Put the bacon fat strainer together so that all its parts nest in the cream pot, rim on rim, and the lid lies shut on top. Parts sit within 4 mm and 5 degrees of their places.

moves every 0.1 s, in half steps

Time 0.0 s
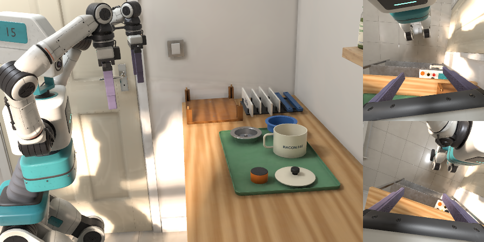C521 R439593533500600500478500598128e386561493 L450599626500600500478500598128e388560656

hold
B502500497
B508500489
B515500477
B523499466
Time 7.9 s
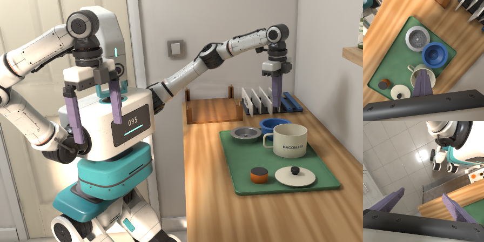C521 R442593471500600500554500584128e376561480 L581624585501600500570499571000e527582630

L481538523500500500540
L476556533500500502540
L476564533500500502540
L483560523500500500521
L489546511e498514530
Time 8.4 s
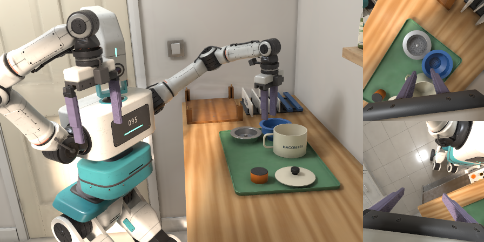C521 R442593471500600500554500584128e376561480 L576639592501600500570499571046e527589646

L496526504
hold
hold
hold
L500522502498500502500
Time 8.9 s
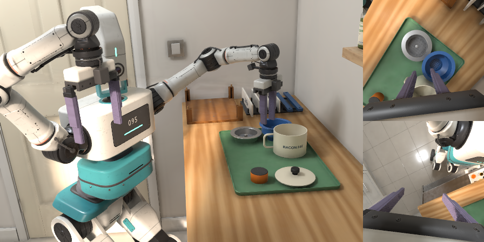C521 R442593471500600500554500584128e376561480 L575642593500600500570500571046e526589648

L500542502
L500544502
L498534500500500500460
L500520500500500500460
L500510500500500500460
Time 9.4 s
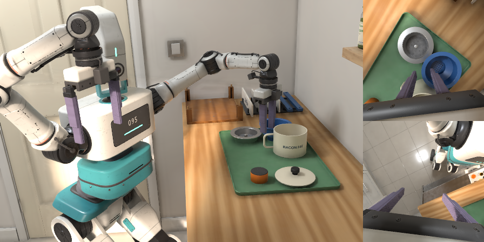C521 R442593471500600500554500584128e376561480 L575651593500600500570501571046e527593650

hold
L500500500500500500460
L500500500500500500479
hold
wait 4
L500474500
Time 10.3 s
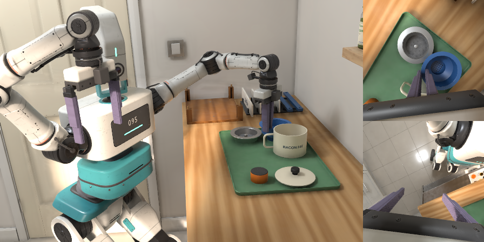C521 R442593471500600500554500584128e376561480 L575652593500600500570501571012e527593650

L500444500e493476488
L500422498500504500500e491466479
L500412494500508500500e492464471
L503412484500516500500e495464458
L504418470502524500500
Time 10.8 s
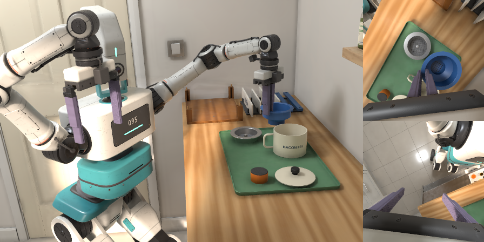C521 R442593471500600500554500584128e376561480 L575634592499600499573501568012e526585643

L505436446502526498500
L507458426500528498500
L509486416500528500500
L509510416500524500500
L508524432500518498500
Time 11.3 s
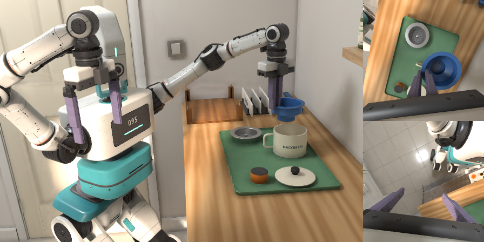C521 R442593471500600500554500584128e376561480 L577623572498600500589502545012e527582620

L505526456500512498500
L501516480498506498500
hold
L502498500
L500500500500500500500
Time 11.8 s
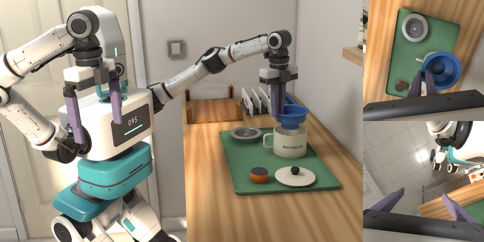C521 R442593471500600500554500584128e376561480 L578626566500600500592500540012e528584616

L500504500
L500524500e501502510
L502548500e507510520
L502560500e512518525
L500560500e512520525
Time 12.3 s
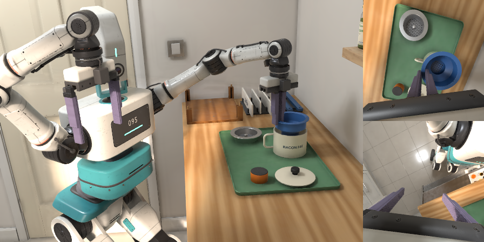C521 R442593471500600500554500584128e376561480 L578635566500600500592500539012e529586620

L500548500e509516519
L500534500e507510512
L500524500
L500516500500500500520
hold
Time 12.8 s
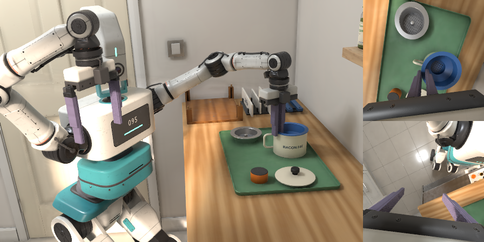C521 R442593471500600500554500584128e376561480 L578645566500600500592501539012e531589623

hold
hold
L500502500
hold
L500500500
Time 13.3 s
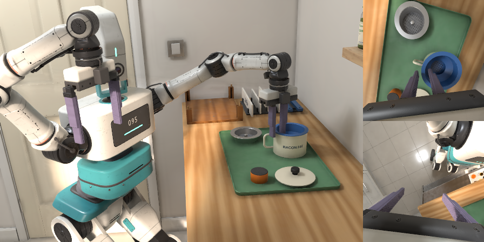C521 R442593471500600500554500584128e376561480 L578645566500600500592501539032e531590623

hold
hold
L496470496
L491442485500500500540
L475444458500500500540
L458466431500500500540e483480445
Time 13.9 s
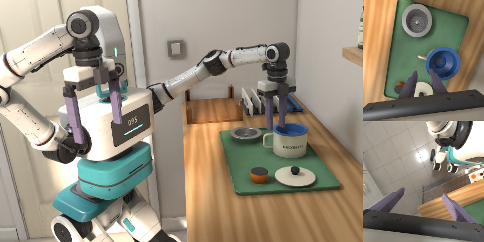C521 R442593471500600500554500584128e376561480 L575636561499600499592501539040e529587618

L451492417500500500540e484486443
L449510413500500500522e488496443
L449526415e491504445
L451532417500500500500e491508447
L451538419e489512445
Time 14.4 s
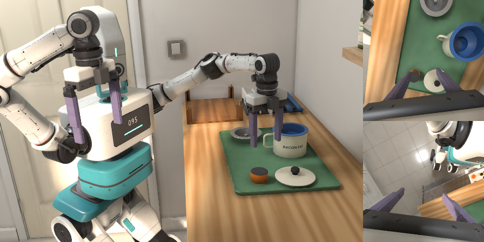C521 R442593471500600500554500584128e376561480 L562639538500600500592500540084e526586602

L455542421
L464542438
L473534456
L485520477
hold
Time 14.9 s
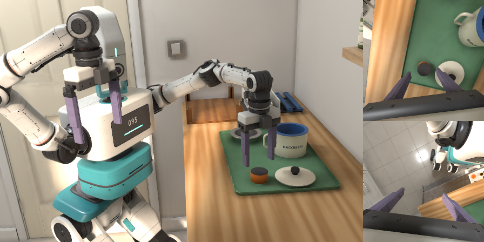C521 R442593471500600500554500584128e376561480 L553649523500600500592500539084e524590591

hold
hold
hold
L502522500
L502544500
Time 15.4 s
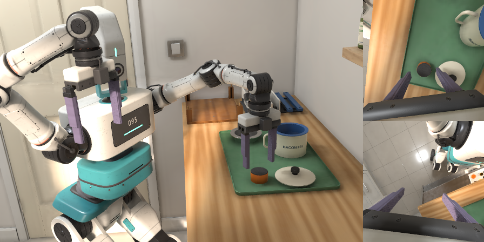C521 R442593471500600500554500584128e376561480 L553652523500600500592500539084e525591592

L502546500
L502532500500500498460e504504504
L500520500500500498460
L500510500500500500460
hold
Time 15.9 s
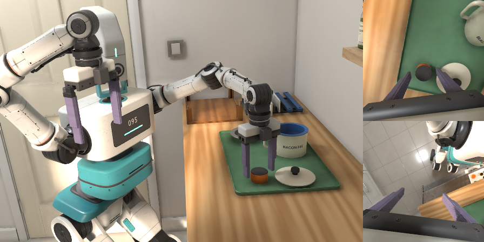C521 R442593471500600500554500584128e376561480 L553659523500600500592500539084e526593593

hold
L500500500500500500477
hold
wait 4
L504466506
L511432515
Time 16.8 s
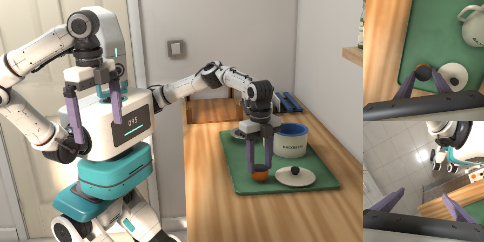C521 R442593471500600500554500584128e376561480 L554654524500600500592500540054e526592593

L524418532
L539420551e493472520
L550428563e496474526
L556438572e502484528
L561452576e506492526
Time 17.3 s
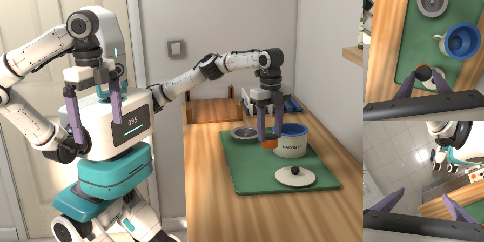C521 R442593471500600500554500584128e376561480 L565635538500600500592500539054e525586599

L565462580e507496522
L565468582e507500518
L565476582e507506512
L567490584e508512505
L565502582
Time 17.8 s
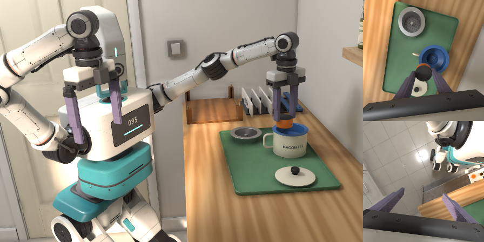C521 R442593471500600500554500584128e376561480 L585628563500600499592501539054e527587603

L552518563
L535530542
L519524519
hold
hold
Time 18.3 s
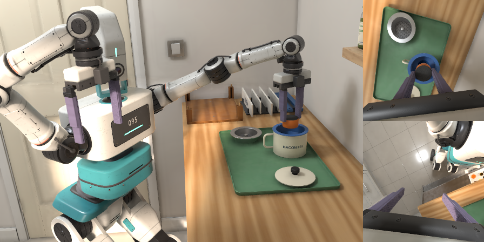C521 R442593471500600500554500584128e376561480 L591632571500600500592500539054e530591605

hold
L500522500
L500546500
L500558502
L500558500
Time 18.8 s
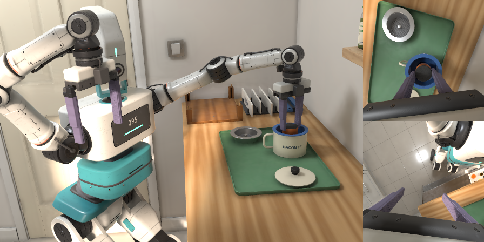C521 R442593471500600500554500584128e376561480 L591642571500600500592500539054e532592613

L500550500e508510527
L500538500
L500524500
L500516500
L500508500
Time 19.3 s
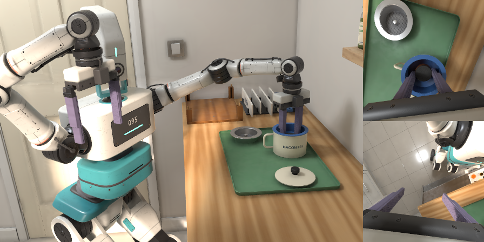C521 R442593471500600500554500584128e376561480 L591651571500600500592500539054e533595618

hold
hold
L500500500500500500510
L500500500500500500506
hold
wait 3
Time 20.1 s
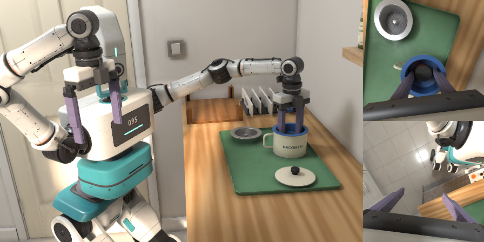C521 R442593471500600500554500584128e376561480 L591651571500600500592500539064e534595618

L500484500
L500456500
L492434507
L479424521
L463438540500500500481e482462555
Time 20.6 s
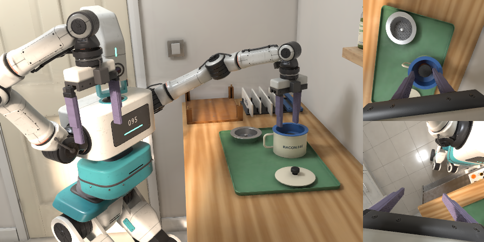C521 R442593471500600500554500584128e376561480 L588636574500600500592500539050e531590617

L446470555e484470597
L436498564e483488617
L434514568e481504615
L434526568e479516607
L434534566e478526599
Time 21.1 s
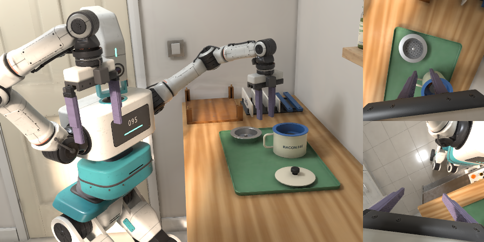C521 R442593471500600500554500584128e376561480 L572637590501600500592499539041e526588647

L436540566e476536591
L438546564e475544585
L447550553
L462548538
L477536523
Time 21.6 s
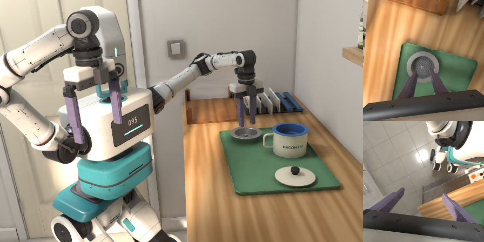C521 R442593471500600500554500584128e376561480 L556650606501600499592500539041e519599668

L489518509
hold
hold
hold
L502526502
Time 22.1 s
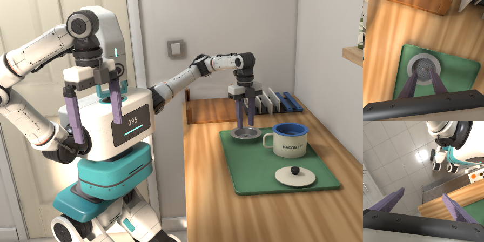C521 R442593471500600500554500584128e376561480 L556652606500600500592500539041e519601670

L502552502
L502550502
L500536500500500500460
L500522500500500500460
L500510500500500500460
